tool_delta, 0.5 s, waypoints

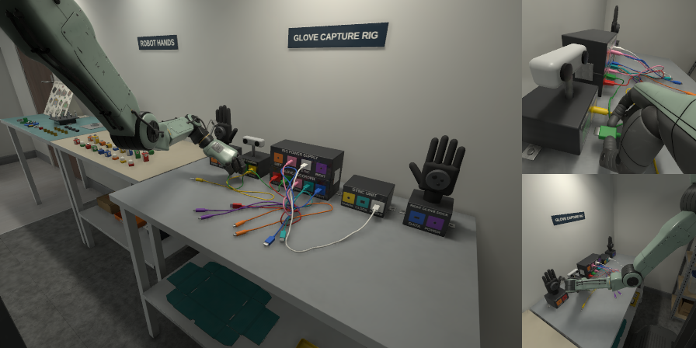R -93 434 1017, 34 89 31, 73 -5 -68, 7, tips 18 37 129, 24 71 132, 8 54 75, -13 53 67. Base. Camera 467, 0 40 92, 100 -1 0

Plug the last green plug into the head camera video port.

R517499509499504507493t505515493i503485491m500500501r500500500 B500500500
